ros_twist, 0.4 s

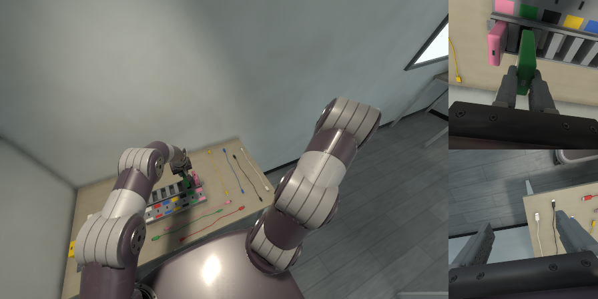R 239 -500 266, 0 0 -100, 0 100 0, 94. L 552 -25 165, 23 0 -97, -2 100 0, 22. Base. Camera 15 -35 915, 61 -26 -75, -39 -92 0

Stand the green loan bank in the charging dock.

right_twist: {linear: {x: 0.000, y: 0.000, z: 0.000}, angular: {x: 0.00, y: 0.00, z: 0.00}}
right_gripper: {position: 0.094}
left_twist: {linear: {x: 0.000, y: -0.009, z: -0.014}, angular: {x: 0.00, y: 0.00, z: -0.02}}
left_gripper: {position: 0.000}
cmd_vel: {linear: {x: 0.000, y: 0.000}, angular: {z: 0.000}}
